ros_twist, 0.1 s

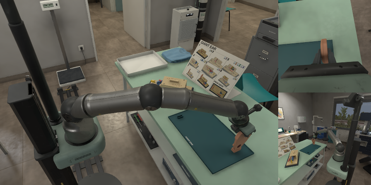R 746 -356 160, 50 -1 -87, -2 -100 0, 20. Base. Camera 48 -720 920, 31 71 -63, 91 -42 -2

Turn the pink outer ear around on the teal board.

twist: {linear: {x: -0.030, y: 0.001, z: 0.093}, angular: {x: 0.01, y: 0.01, z: -0.66}}
gripper: {position: 0.000}
cmd_vel: {linear: {x: 0.000, y: 0.000}, angular: {z: 0.00}}
